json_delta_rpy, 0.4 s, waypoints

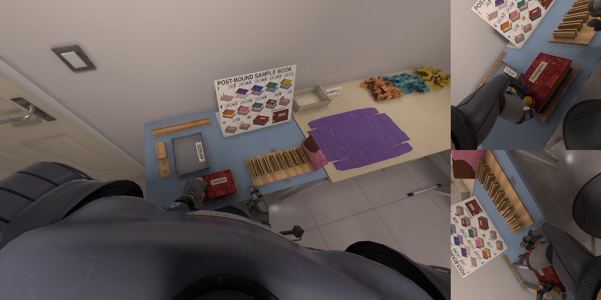R 263 -62 126, 82 58 3, 26 -33 -91, 16, tips 15 32 125, 24 62 125, 7 63 126, -9 40 66, -21 39 59. L 209 141 76, -1 -1 -100, -100 -6 1, 34, tips 15 -22 125, 24 -72 126, 6 -71 125, -10 -40 66, -22 -39 59. Base. Head 13 63. Camera 111 15 735, 44 10 -89, 23 -97 0

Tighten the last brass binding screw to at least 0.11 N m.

{"right": {"position": {"x": 0.2, "y": -0.3, "z": -0.3}, "thumb": {"thumb_x": -0.1, "thumb_y": 0.1, "thumb_z": 0.0}, "index": {"index_x": -0.1, "index_y": -0.4, "index_z": 0.0}, "middle": {"middle_x": -0.3, "middle_y": -0.2, "middle_z": -0.1}, "ring": {"ring_x": 0.0, "ring_y": 0.0, "ring_z": 0.1}, "little": {"little_x": 0.2, "little_y": 0.0, "little_z": -0.2}}, "left": {"position": {"x": -1.1, "y": -1.1, "z": 0.9}, "rotation": {"roll": 0.5, "pitch": -0.3, "yaw": 37.0}, "thumb": {"thumb_x": -0.1, "thumb_y": 0.5, "thumb_z": 0.0}, "index": {"index_x": 0.5, "index_y": -0.7, "index_z": 0.0}, "middle": {"middle_x": 0.0, "middle_y": 0.1, "middle_z": 0.0}, "ring": {"ring_x": 0.4, "ring_y": 0.1, "ring_z": -0.5}, "little": {"little_x": 0.3, "little_y": -0.2, "little_z": -0.2}}}
